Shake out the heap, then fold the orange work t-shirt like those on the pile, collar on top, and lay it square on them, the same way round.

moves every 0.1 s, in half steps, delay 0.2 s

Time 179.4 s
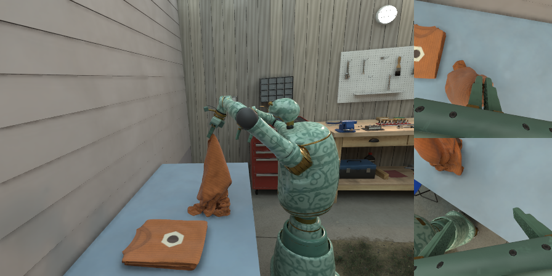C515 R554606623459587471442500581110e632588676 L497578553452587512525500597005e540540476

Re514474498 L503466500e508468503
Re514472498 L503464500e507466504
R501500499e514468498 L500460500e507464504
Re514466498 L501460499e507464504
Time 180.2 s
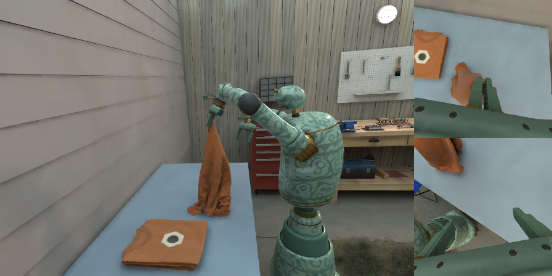C515 R554606623459587471441500581110e637575675 L497561553452587513525500597005e543526477

Re509464497 L501454499e508462503
Re507466499 L501454499e508462506
Re506468497 L500458500e507464504
R501498499e504468499 L501460499e504464504
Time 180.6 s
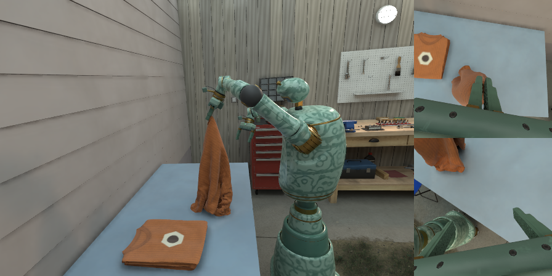C515 R554606623459587471441500581110e639567674 L497551553452587513525500597005e545518478

Re504466499 L501458499e506464503
Re504468499 L501458499e505464506
Re503470497 L500462500e504466504
Re501466499 L500462500e504464504
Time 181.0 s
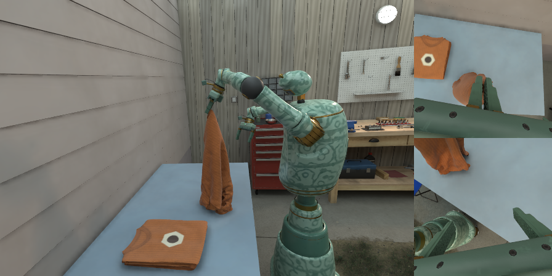C515 R554606623459587471442500581110e640560674 L497542553452587513525500597005e546510478

Re501466499 L501462499e503464503
R503498500e501466499 L501460499e503464503
Re499466499 L501458499e504464504
R501498499e499470499 L501462499e503466503
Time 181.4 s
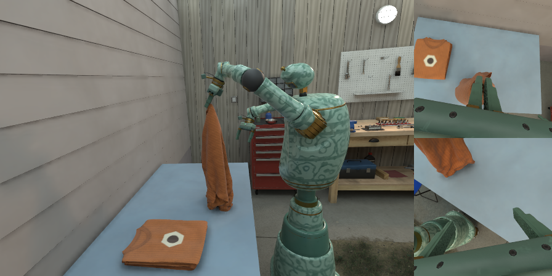C515 R554607623460587471442500581110e640551674 L496533553452587513525500597005e547500479

Re496470498 L500464500e503466503
Re496470498 L500462500e501466504
Re496470498 L501462499e501466504
R503498500e496470498 L501464499e501466501
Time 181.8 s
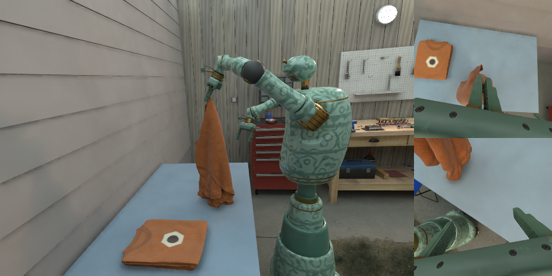C515 R554606623459587471442500581110e639546673 L496526553452587513525500597005e548494479

Re496470498 L501468499e500466503
R501498499e493472498 L500470500e499468501
Re493474498 L500472500e499472501
Re496478498 L501474499e500476503
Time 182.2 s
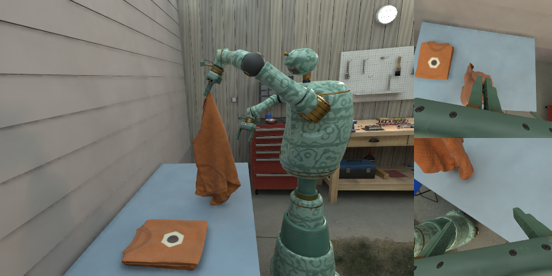C515 R555606623459587471442500581110e638539673 L496519553452587513525500597005e548487480

Re499484499 L501478499e500482503
Re499486499 L501480499e500484503
R500496500e499488499 L503482500e500486503
Re499490499 L501486499e498488504
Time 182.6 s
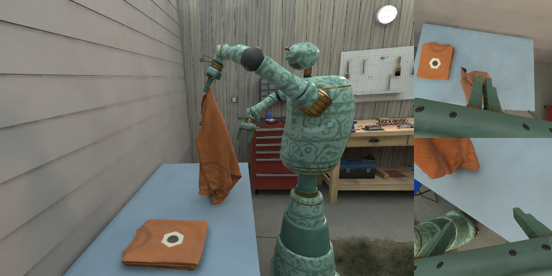C515 R554606623459587471442500581110e636535673 L496514553452587513525500597005e548482480

L500488500e497492503
hold
L501494499
R503498500
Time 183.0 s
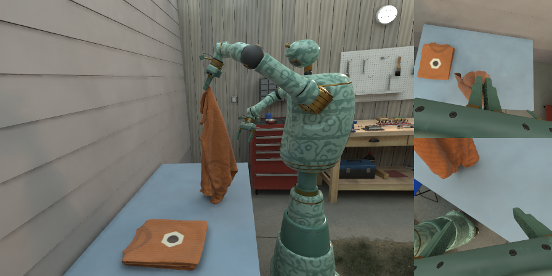C515 R554606623460587471442500581110e635533672 L496511554452587513525500597005e548479480

R503496500499500501500
hold
hold
hold
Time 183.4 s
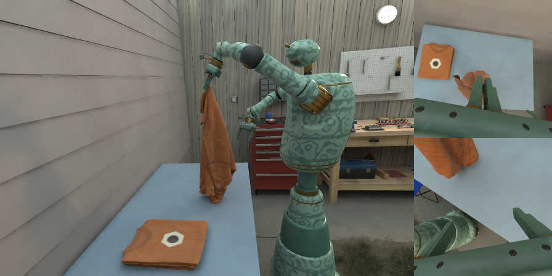C515 R555606623459586471442500581110e636533672 L496511553452587513525500597005e548479480

hold
hold
hold
hold
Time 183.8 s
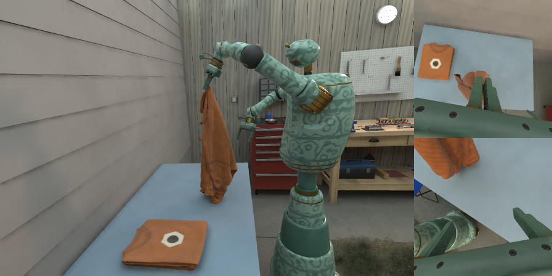C515 R555606623459586471442500581110e636533672 L496511553452587513525500597005e548479480

hold
hold
hold
hold
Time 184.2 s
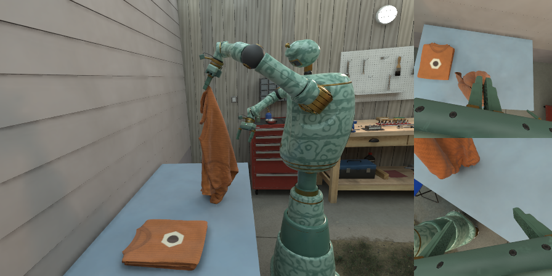C515 R555606623459586471442500581110e636533672 L496511553452587513525500597005e548479480

hold
hold
hold
hold
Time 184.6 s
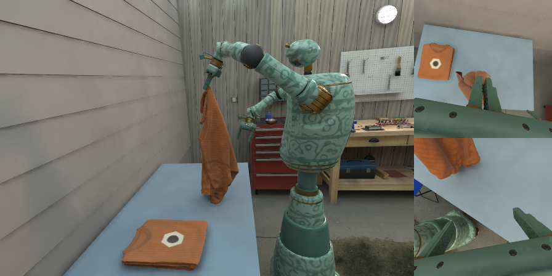C515 R555606623459586471442500581110e636533672 L496511553452587513525500597005e548479480

hold
hold
hold
hold
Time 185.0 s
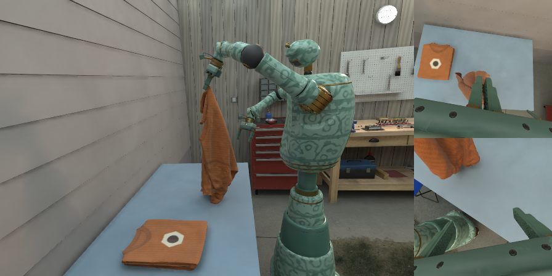C515 R555606623459586471442500581110e636533672 L496511553452587513525500597005e548479480

hold
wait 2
R499498499 L501498499497504500500
R497498500499498501500 L503498497496510498500
R496498498496494504500 L506496497494516500500
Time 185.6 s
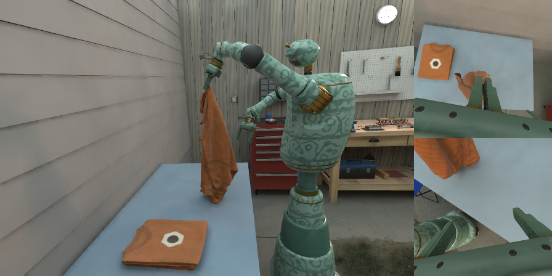C515 R554606623459586470442500581110e636533672 L496511553452587513526501597005e548479480

R496496498494494505500 L506494497494522500500
R496496498493494507500 L507494496493528501500
R494496497493492507500 L509494495492530500500
R493496498493492507500 L509494495492532500500
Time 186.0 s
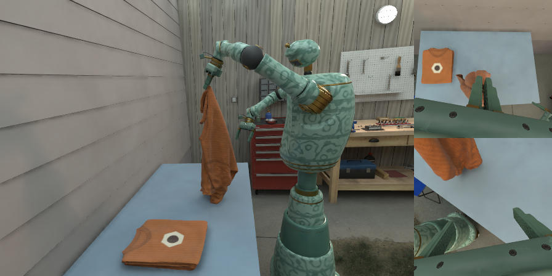C515 R553605623458584466439501579110e636533672 L497510553454587516539504592005e547480478

R493494498491492508500 L507494496492532500500
R493494498491492508500 L507496496492532500495
R493494498494492508500 L509496495490532501500
R492496497494492508500 L509494495490532501500
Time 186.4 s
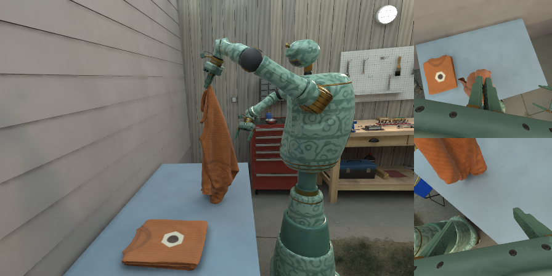C515 R552605622456579458433502575110e637533672 L499509552458588521560510579005e546483475

R492496497493492507500 L509494495492532500500
R494494497493492507500 L509496495492532500500
R494494497491492508500 L509494495490534501500
R494496497491492508500 L509494495490534501500
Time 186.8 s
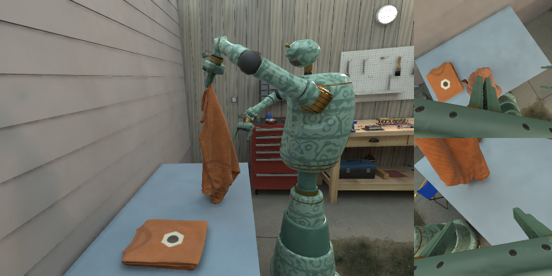C515 R550604622454574451429502570110e637534672 L500508551463590525578515561003e544485474

R492496497493492507500 L509496495492532500500
R493496496493492507500 L507496493492532500500
R493496496494492508500 L507496493490532501500
R494496497493492507500 L509496495490532501500
